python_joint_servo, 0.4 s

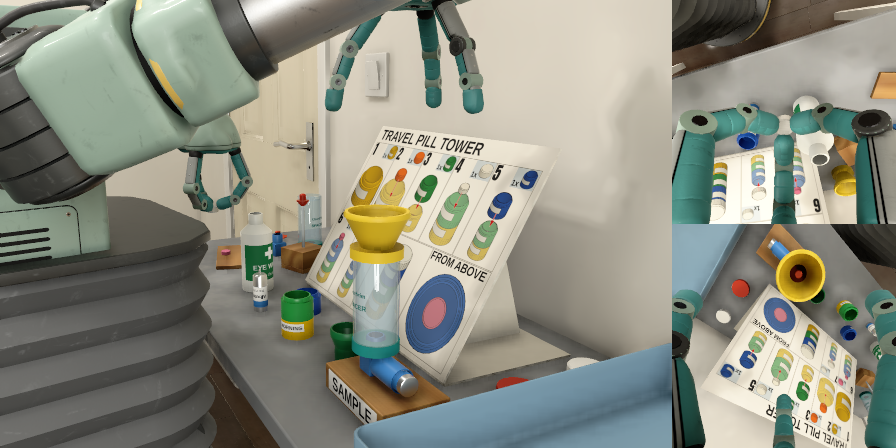R joints 119 42 -82 108 -112 138 110, 401 -200 324, 0 0 -100, 0 100 0, 142, tips 0 -82 147, 71 41 147, -71 41 147. L joints 114 47 -105 135 -106 97 149, 352 193 149, 1 0 -100, -7 100 0, 12, tips 0 14 133, 12 -7 133, -12 -7 133. Torso joints 335. Base. Camera -51 -686 340, 57 79 -22, 81 -59 0
right.servo_j([2.076, 0.736, -1.438, 1.887, -1.962, 2.405, 1.916])
right.gripper.move(0.142)
right.move_thumb(0.000, -0.082, 0.147)
right.move_index(0.071, 0.041, 0.147)
right.move_middle(-0.071, 0.041, 0.147)
left.servo_j([1.998, 0.817, -1.834, 2.351, -1.854, 1.695, 2.602])
left.gripper.move(0.012)
left.move_thumb(0.000, 0.014, 0.133)
left.move_index(0.012, -0.007, 0.133)
left.move_middle(-0.012, -0.007, 0.133)
torso.move(0.335)
base.move(0.000, 0.000, 0.000)

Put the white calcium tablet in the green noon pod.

right.servo_j([2.077, 0.737, -1.437, 1.887, -1.961, 2.406, 1.916])
left.servo_j([1.880, 0.449, -1.786, 2.212, -1.879, 1.611, 2.636])
left.gripper.move(0.000)
left.move_thumb(0.000, 0.012, 0.131)
left.move_index(0.009, -0.005, 0.130)
left.move_middle(-0.009, -0.005, 0.130)
